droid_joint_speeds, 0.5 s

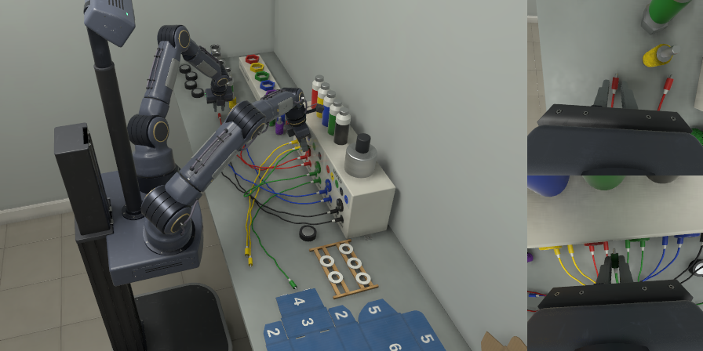R joints -31 66 8 54 -37 64 50, 596 111 158, 25 -1 -97, -1 -100 0, 13. L joints 42 35 -4 90 -50 33 80, 389 612 49, 2 36 -93, 100 -6 0, 21. Torso joints 585. Base. Camera 19 -1293 1301, 22 73 -65, 96 -29 0

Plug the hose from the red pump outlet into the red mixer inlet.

[0.03, 0.12, 0.00, -0.26, 0.00, 0.05, -0.13, 1.00, -0.01, 0.14, -0.06, -0.01, -0.07, -0.14, 0.03, 1.00, 0.000, 0.000, 0.000, 0.000]
